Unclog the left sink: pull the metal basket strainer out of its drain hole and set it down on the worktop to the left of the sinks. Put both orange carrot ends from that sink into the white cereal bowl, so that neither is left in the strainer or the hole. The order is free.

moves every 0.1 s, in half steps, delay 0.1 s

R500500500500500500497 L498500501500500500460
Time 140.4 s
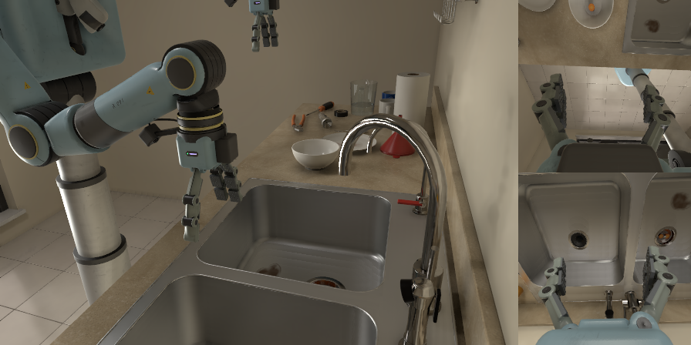C523 R479574382500600501534499594104e408544406 L503527537501600500465500406104e457416573

R502502499501502497500 L496502506496496499460
R504506499506506492500 L493504515489490499460
R504508501507508485500 L488510521483484500460
R507508502511512482500 L484518522478480497460
R509506501514514480500 L486524515477478495460
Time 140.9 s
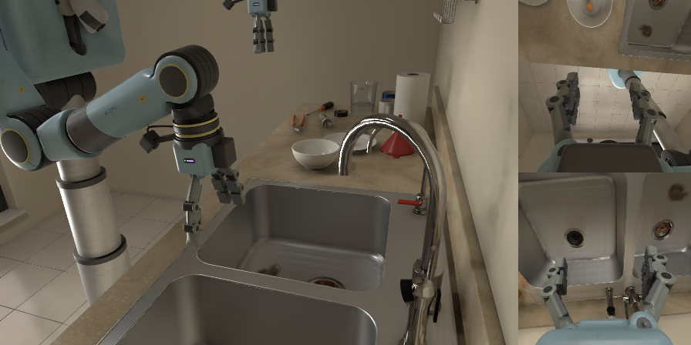C523 R480576382508600505538493592101e406545405 L502529540502600490474491404066e454423586

R507502502516516480500 L489528506476476498466
R505498502519518481500 L496532493478474497500
R504492505519518483500 L499534485478474497500
R503484509520516485500 L504532482482476498500e459702540
R500478513519516489500 L509532476485476499500e472692510
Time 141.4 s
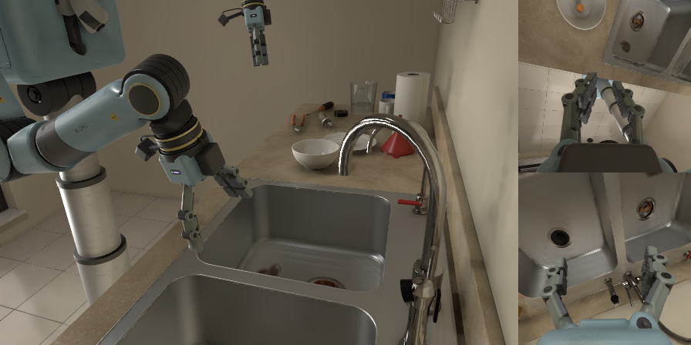C523 R482575383526595518549471582101e397548399 L500537540509595470495470405025e442463613

R496472514521516493500 L514534472487476500500
R494464515524516496500 L520536466488476502500
R487458517528516501500 L525540457491474503500
R484450520527516504500 L529542450493472504500
R482446521525516506500 L531542443494470508500
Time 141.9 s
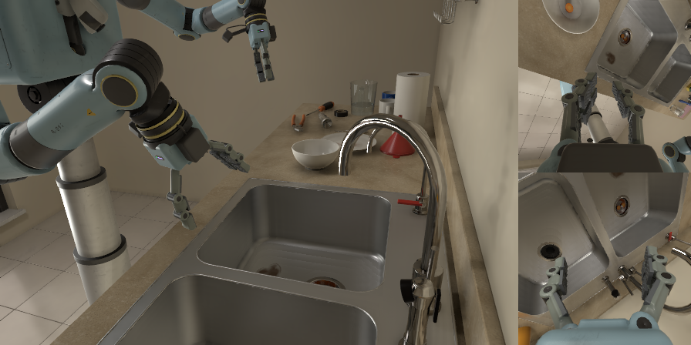C523 R480566387534588533559453565101e392548393 L505548531515591462518460410025e438511606

R478442522526516508500 L534542433498470511500
R476440521527516510500 L537544424500468513500
R477442519528518507500 L536544415503468516500
R479444518527518505500 L536542414506468517500
R479448518527516504500 L535538412508468518500
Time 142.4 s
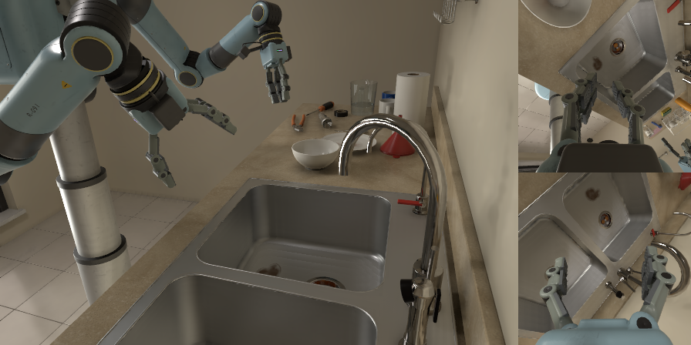C523 R474550393535581547572444542101e390546385 L515560511514593465547463420025e443543567

R481450519528516501500 L535538412510468518500
R483452519527518499500 L535536412512470517500
R485452518527516499500 L535534412514470516500
R488450519527516499500 L533530410516470516500
R488450519528516501500 L528528410518472515500
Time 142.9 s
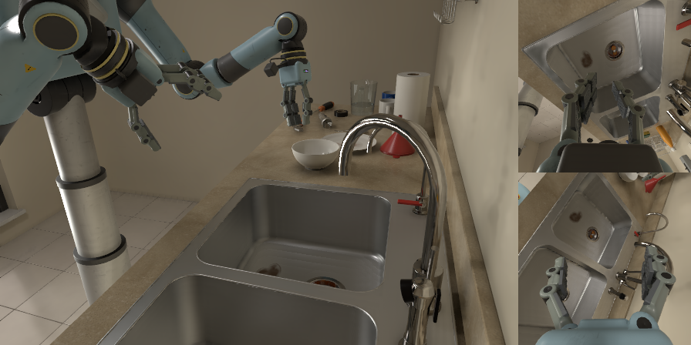C523 R470537398543568559577438516101e382543377 L524570486505597478573481435025e450545527

R488450519528516501500 L524524409518474515500
R487448517528516501500 L519520413518474515500
R487448517527516504500 L510516418518474515500
R487450517525514504500 L501510428517476513500
R488454515522512503500 L494504441516478509500
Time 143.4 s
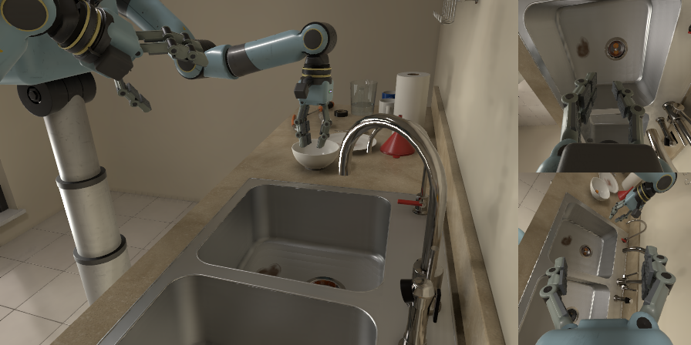C523 R466523403551554567579440488101e373540369 L528575462493600495588504453025e460528502

R490460514518510504500 L491502455513482508500
R491468511514506504500 L489500468510486505500
R493478509510504503500 L491498480507490502500
L496498493504496501500
hold
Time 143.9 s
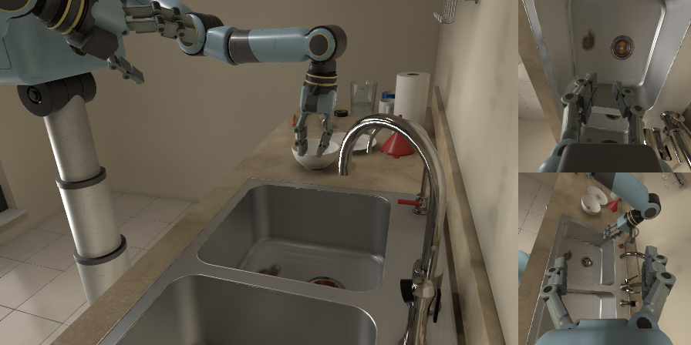C523 R464515406554547570580445475101e369536364 L526575452487599505593514466025e465513492

hold
hold
R500502500 L498504501
R500508500e498508501 L498510501e501510502
R498518501e498518501 L498518501e501518502
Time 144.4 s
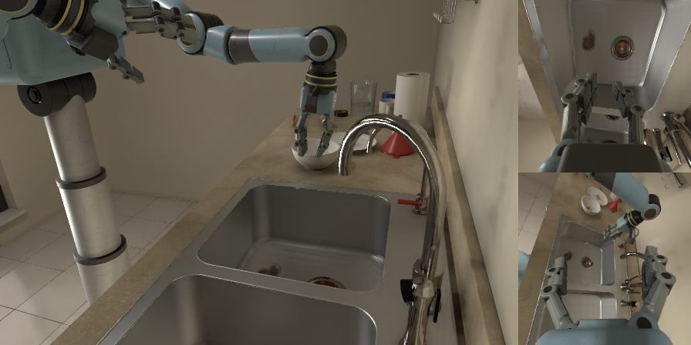C523 R464515406554546570580445475101e369536364 L526576452487599505593514466025e466513492

R498526501e499528498 L501526502e501528502
R500532500e499534498 L501532502e500536500
R500538500e500540500 L500540500e500540500
R500546500e497544503 L498546501e500540500
R500548500e495544504 L498548501e503538501
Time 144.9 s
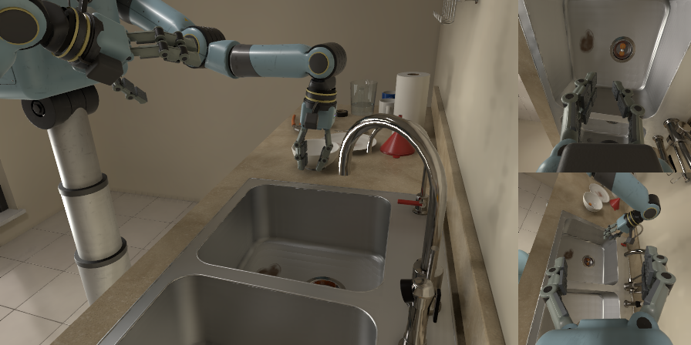C523 R464525405554546570580445475101e369543364 L526585452487599505593514466025e466521492

R499544503e496542501 L500544500e503538501
R499540503e500542500 L500540500e500542500
R500538500e499540498 L500538500e500544500
R500538500e499540498 L500540500e500542500
R500540500e497540499 L500540500e500542500
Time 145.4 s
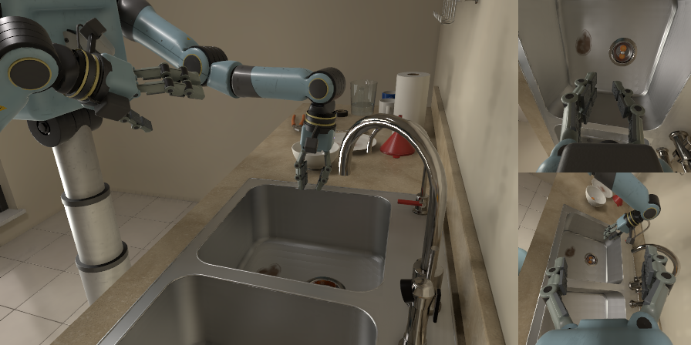C523 R464537405554546570580445475101e368555365 L526597452487599505593514466025e466532492

R498540501e499540498 L498538501e500542500
R498538501e499540498 L498536501e500542500
R498540501e500540500 L498540501e500542500
R500540500e500540500 L500542500e500542500
R500538500e499540498 L500540500e500544500
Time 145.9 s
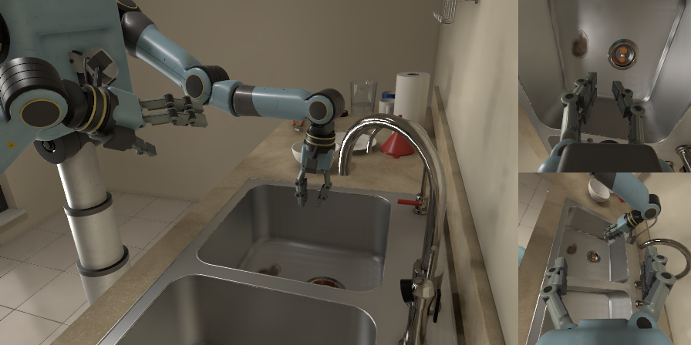C523 R464548406554546570580445475101e368566364 L525608452487599505593514466025e466543492

R500536500e501540497 L500538500e500544500
R499540503e499542498 L498540501e500544500
R499542503e497542499 L498540501e500544500
R500540500e499540498 L498538501e500544500
R500536500e499538496 L500538500e500544500
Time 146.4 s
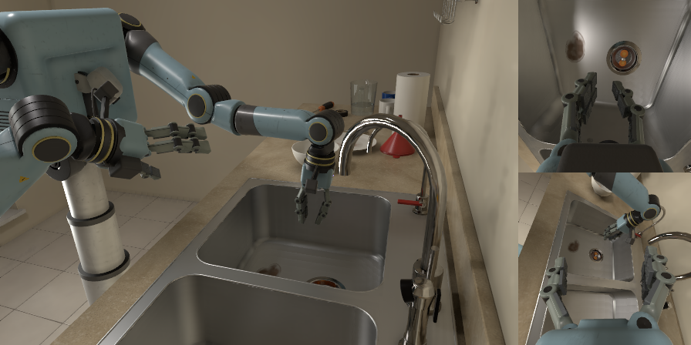C523 R464559406554546570580445475101e368577364 L525619452487599505593514466025e466555491

R500540500e499538496 L500540500e500544500
R500540500e499540496 L498540501e500544500
R500540500e499538496 L498540501e500544500
R498536501e499538496 L500538500e500544500
R498538501e499538496 L501536502e500544500
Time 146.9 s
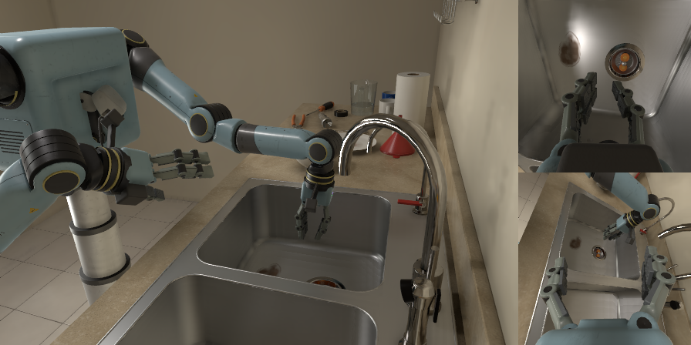C523 R464570405554546570580445475101e368587364 L525630452487599505593514466025e465567491

R500538500e499538496 L500536500e500544500
R501538502e499538496 L498538501e500544500
R499538503e499538496 L498538501e500544500
R498536501e498536494 L501538502e500544500
R500536500e498536494 L500538500e502546499
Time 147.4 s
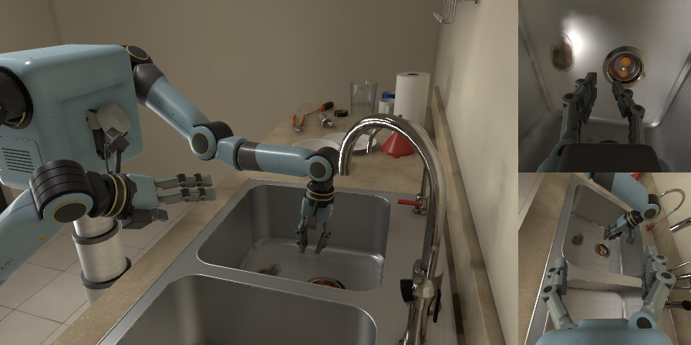C523 R464580406554546570580445475101e367597363 L525641452487599505593514466025e465579491

R500538500e500538494 L500538500e500546500
R498536501e500538494 L500536500e500548500
R498532501e501534491 L498532501e499550498
R498524501e503530490 L498524501e499546498
R500516500e502520493 L501516502e500530500
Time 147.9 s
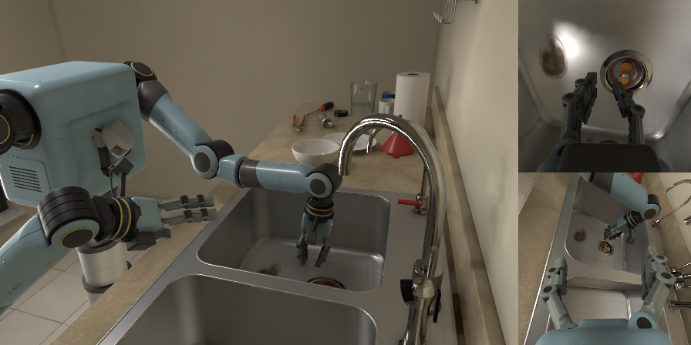C523 R464590405554546570580445475101e367607361 L525650452487599505593514466025e465592491

Le500512500
hold
L498500501
hold
hold
L502504499
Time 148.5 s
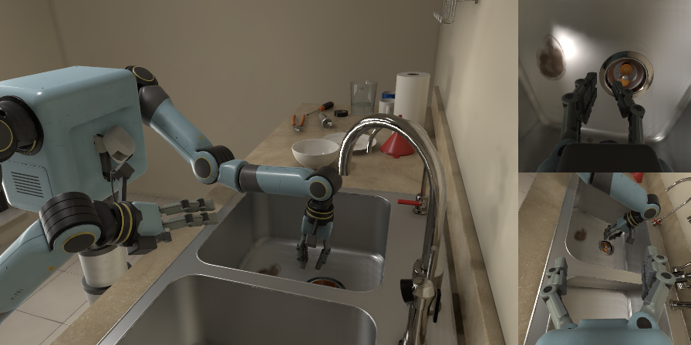C523 R464591405554546570580445475101e368610360 L526651452487599505593514466025e465596491

L509518490496500495500
L517534481494500487500
L519542476494502483500
L519542476494502483500
R499500503 L518538479495500487500
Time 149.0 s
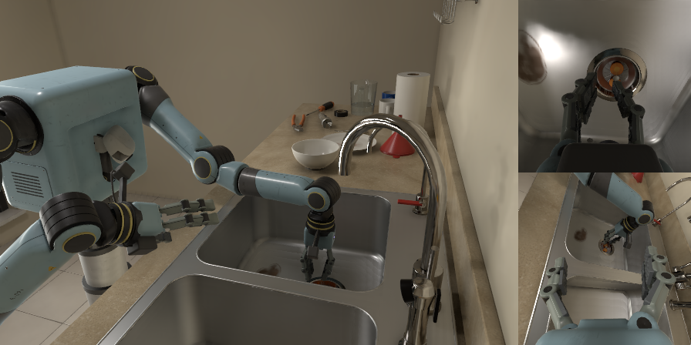C523 R464591405554546570580445475101e368610360 L529659448496600502594505465025e465596490

L516534484494500489500
L511528490
L504526494498500494500
L503518497
L499514498
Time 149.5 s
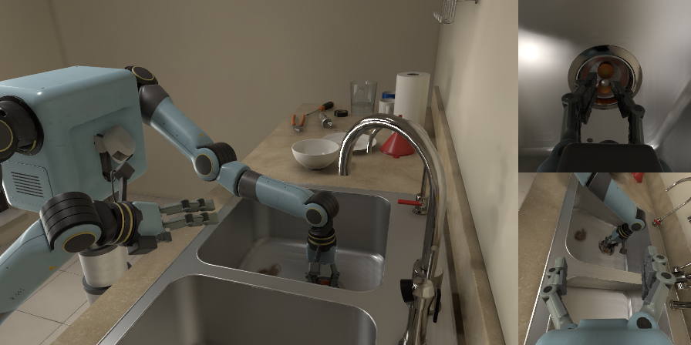C523 R464591406554546570580445475101e368610360 L532667445503600499594497465025e466593490

L500506500
hold
hold
hold
L500498500500502500483
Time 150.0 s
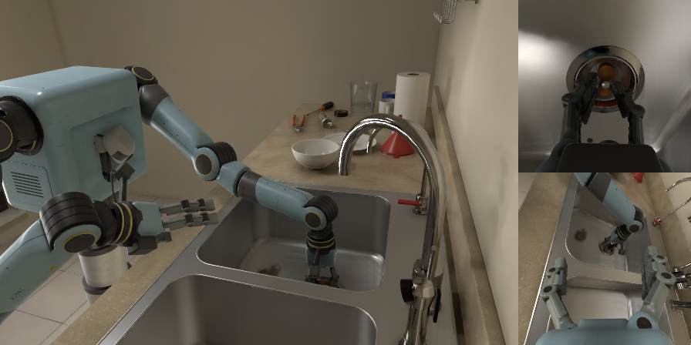C523 R464591406554546570580445475101e368610360 L532669445503600499594497465025e466593489

hold
L500498500500500500500
hold
hold
hold
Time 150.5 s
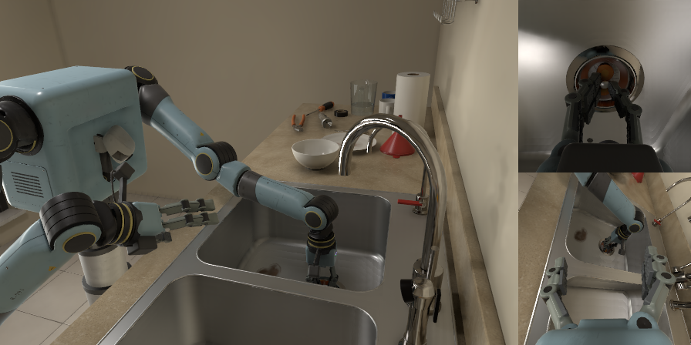C523 R464591406554546570580445475101e368610360 L532669445503600499593497464012e466593489

L501488502500500500504
L499478503
L492466507501500502500
L486458513502500506500
L480452522503498508500
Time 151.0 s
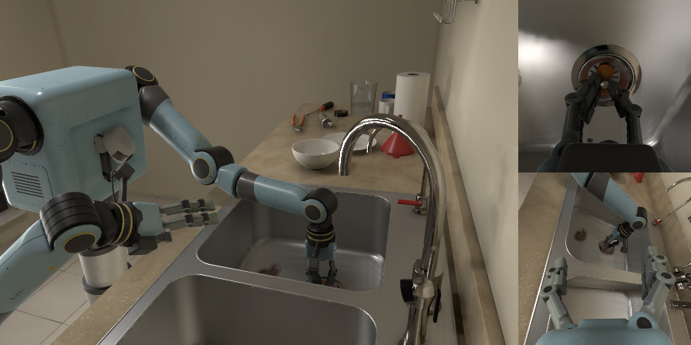C523 R464591406554546570580445475101e368610360 L531663446502600499593497464012e464596490

L476450527503498509500
L475456526503500509500
L480464522505500509500
L489480512
L495492504
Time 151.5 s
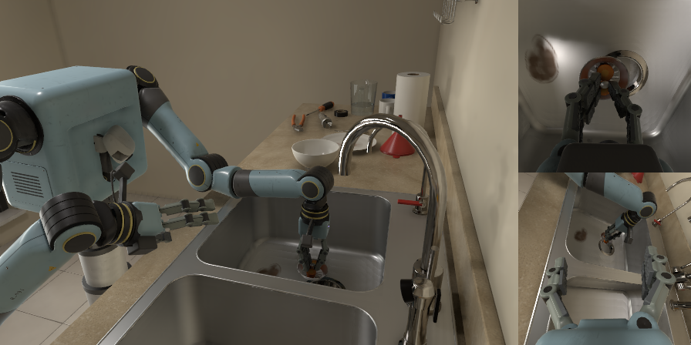C523 R464591406554546570580445475101e368610360 L526652452495600502594505465012e460602491

hold
hold
hold
R500494500 L500494500
R500486500e497486499 L500486500e501486502
R498476501e496476501 L500476500e501472502
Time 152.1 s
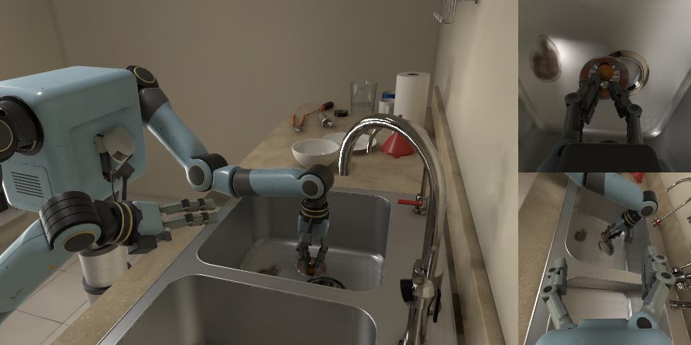C523 R464590406554546570580445475101e368610360 L526651452495600502594505465012e460602491

R498468501e497468503 L500466500e501462502
R498462501e499464504 L500460500e501458502
R500454500e503460503 L500452500e501454502
R500448500e505458502 L500448500e501454502
R500452500e503460501 L500452500e501456502
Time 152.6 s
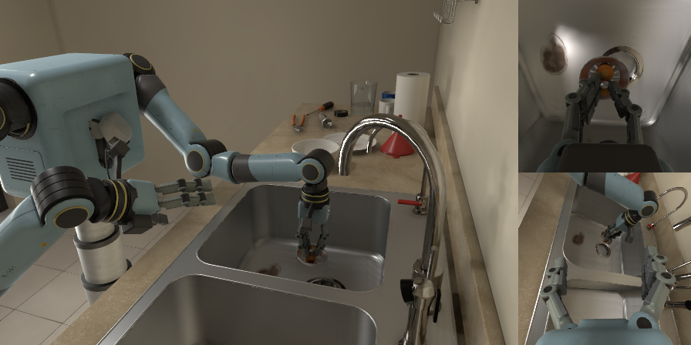C523 R464580405554546570580445475101e368601361 L526640452495600502594505465012e460591491

R499458503e501462504 L500458500e499458503
R499464503e498464505 L499462503e499458503
R498462501e498462505 L499460503e499456503
R500458500e499460503 L500458500e499456503
R500458500e499462503 L500460500e501456502
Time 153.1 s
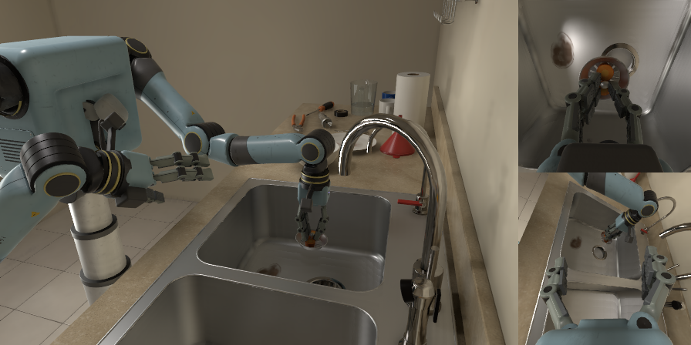C523 R464569406554546570580445475101e369591362 L526629452495600502594505465012e460579491

R500458500e499460503 L500458500e499458503
R498460501e499462503 L500460500e499458503
R499460503e499462503 L500460500e501458502
R501462502e499464504 L498462501e499460503
R500458500e501460502 L500458500e499458503
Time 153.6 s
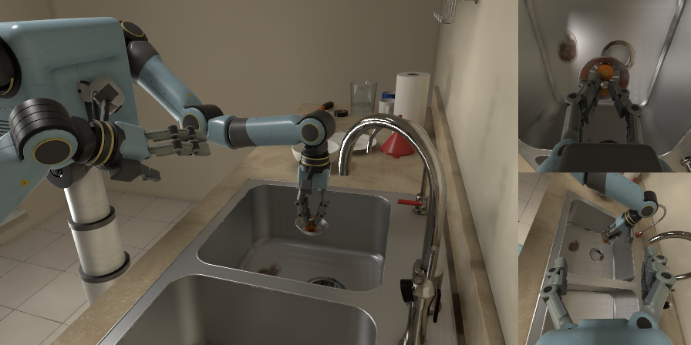C523 R464558406554546570580445475101e369580362 L526618452495600502594505465012e460567492

R500458500e498460501 L498458501e501458502
R500458500e499460503 L501456502e501458502
R498460501e499462503 L499460503e501458502
R498460501e498460501 L500460500e501458502
R500462500e499462503 L500462500e500460500
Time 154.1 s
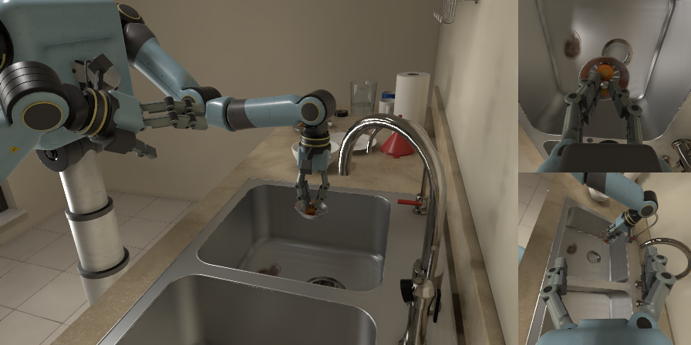C523 R464547406554546570580445475101e370569363 L526607452495600502594505465012e460556492

R500460500e499462503 L498460501e500460500
R501460502e499460503 L498460501e498460501
R499458503e499460503 L500458500e500458500
R498460501e498460501 L500458500e501458502
R500458500e497460499 L500458500e501460502
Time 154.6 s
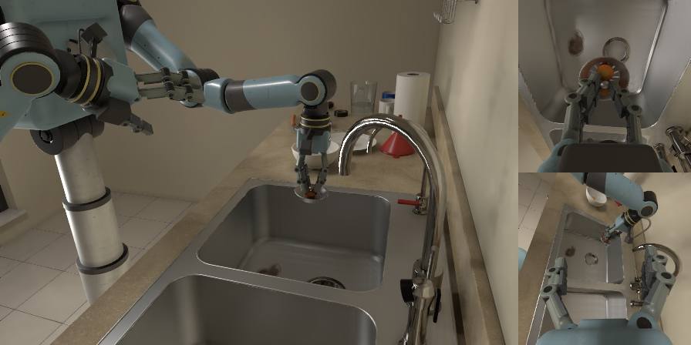C523 R464536406554546570580445475101e370559363 L526596452495600502594505465012e460544492

R500460500e498460501 L498460501e501460502
R498460501e498460501 L498460501e501460502
R498464501e496462501 L500464500e501460502
R500472500e493466504 L500470500e501462502
R500480500e495476504 L501478502e501472502
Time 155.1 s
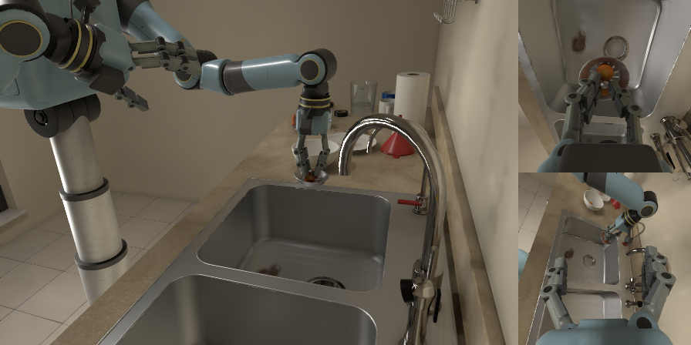C523 R464526405554546570580445475101e369548363 L526586452495600502594505465012e460533492

Re496488501 Le501488502
hold
hold
hold
R501498502 L500496500498502501500
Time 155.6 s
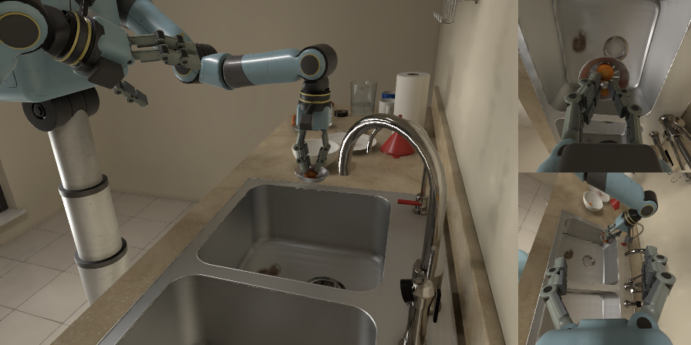C523 R464524405554546570580445475101e369545364 L526585452495600502594505465012e460530492

R508508506504502501500 L501498502497508499500
R518520509506502500500 L504500505496518499500
R524528513509502501500 L507502508493528498500
R529534516511504501500 L510502509493532498500
R532542519511504502500 L509504507493534498500
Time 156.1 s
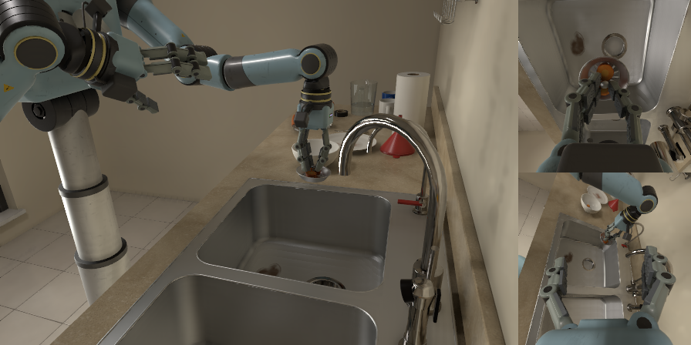C523 R468529407555543572580447470101e371549370 L527585453496600498587503451012e460531494

R537546521511504502500 L506502506492536496500
R539548522513504502500 L506502506492538494500
R538548525513504502500 L504502505494538496500
R538546525512504504500 L503502501494536496500
R540546524512504504500 L502502499494536494500
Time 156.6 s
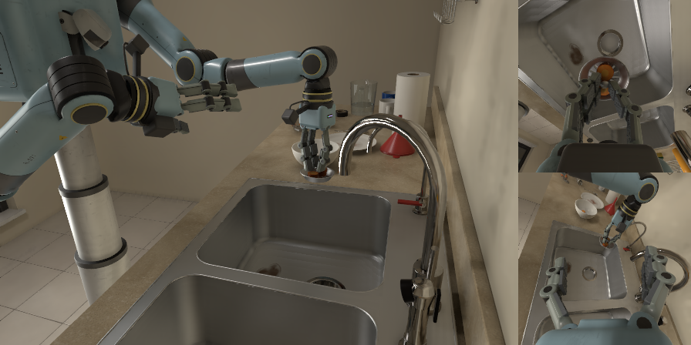C523 R479542413557535575579453462101e377559386 L529586454498600493565496424012e460533496

R540546524511504502500 L500502500496538493500
R540544524510506503500 L499500498496538495500
R540544524510506503500 L497500497496536495500
R540546524510506505500 L497502497496536493500
R538548525510506505500 L497502499494538494500
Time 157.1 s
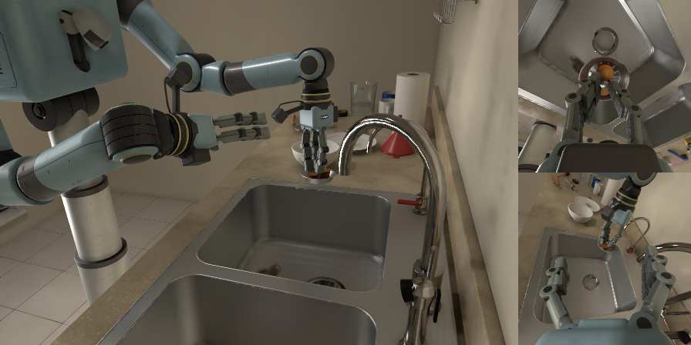C523 R490555420559528576579460454101e384562400 L529587454500599489535489407012e459536497

R539546527510506503500 L499500498494538494500
R539546527510506503500 L500502500496536493500
R539544527510506505500 L498502501496536493500
R537544527508506506500 L499502503494536496500
R536546530508506506500 L499502503494536496500
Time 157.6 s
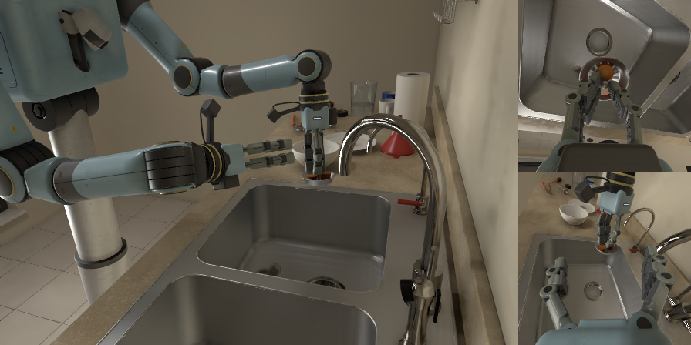C523 R501567428561523576578469446101e391562410 L529588453501599483499483401012e457538499

R538546529510506505500 L501500502494538494500
R538544529510506505500 L498502501494538494500
R538544529508506506500 L498502501494536494500
R538542529508508504500 L499500503496536493500
R535538528508508504500 L499500503495536491500
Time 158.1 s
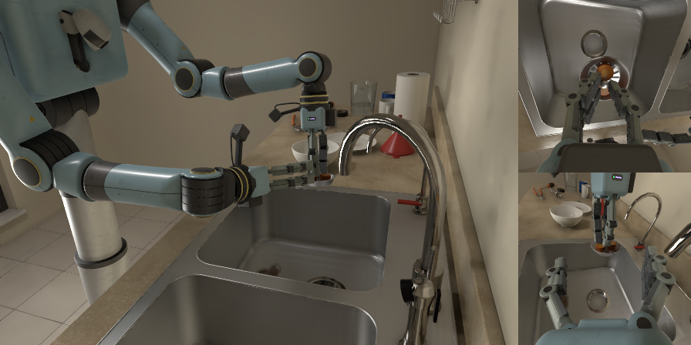C523 R512580436564519575577477440101e399560416 L529589454500597477465478409012e457540501

R530534526506506506500 L496502501496536493500
R524530521504506507500 L494502500496534493500
R521526518504506505500 L496500499496530495500
R516520516503504503500 L496500499497522497500
R511514513501504504500 L497498499497516497500
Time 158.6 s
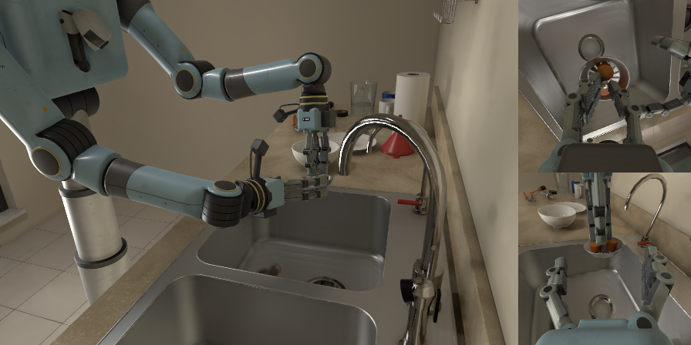C523 R520589442567517573575484435101e407556419 L528589454498596473437478425012e457541503

R504508507 L498500501
R501502502 L498500501499504498500
hold
L500498500500500500500
hold
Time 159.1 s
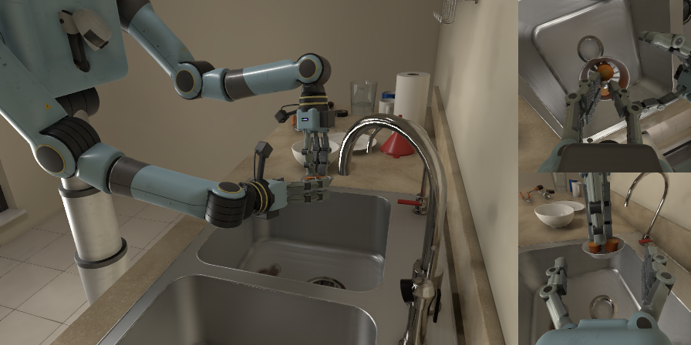C523 R521590444567518572574486434101e408555420 L528589454498596472433478429012e457541503

hold
L498498501
L498496501
hold
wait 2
R512502515 L497498497
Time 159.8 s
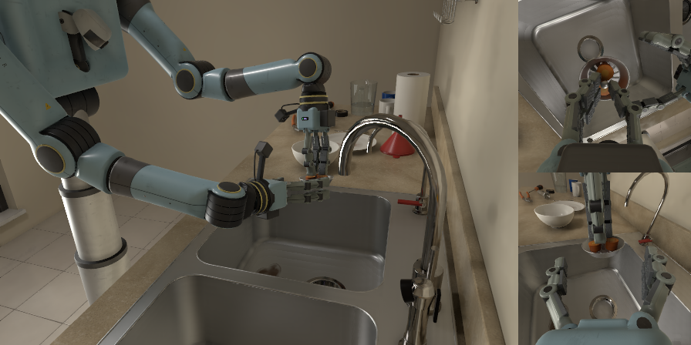C523 R521590444567518572574486434101e408555420 L528589454497596472433478429012e457541503

R523504530 L496498493
R529504536
R529506534
R524504526
R517504519
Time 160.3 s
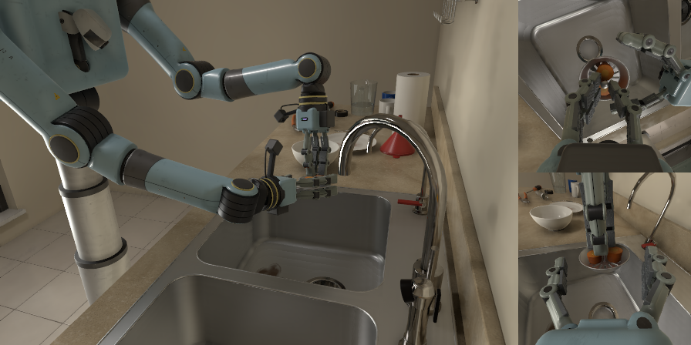C523 R527591451567518572574486434101e416550421 L528589453497596472433478429012e457541503

R508502510
hold
hold
hold
hold
R500502500500500500460 L500500500
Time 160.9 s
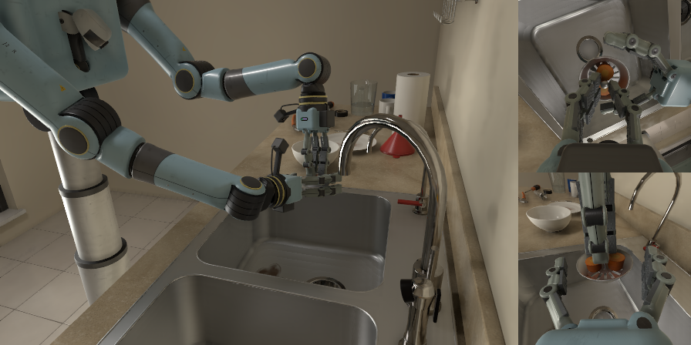C523 R529592453567518572574486434101e419547421 L528589453497596472433478429012e457541503

R498506501500500500460
R497504499500500500460
R499500498500500500460
hold
hold
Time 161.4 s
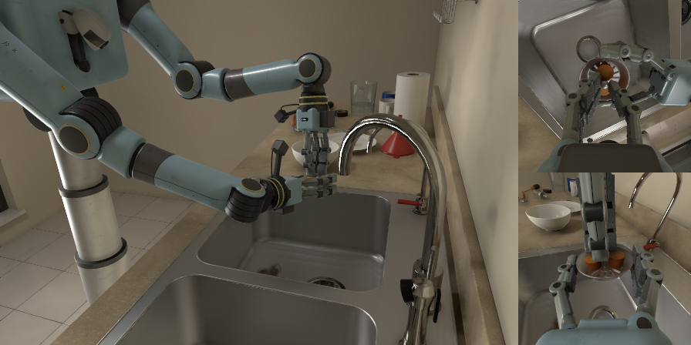C523 R529593453567518572574486434075e420546421 L528589453497596472433478429012e457541503

hold
hold
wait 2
R497498503
hold
hold
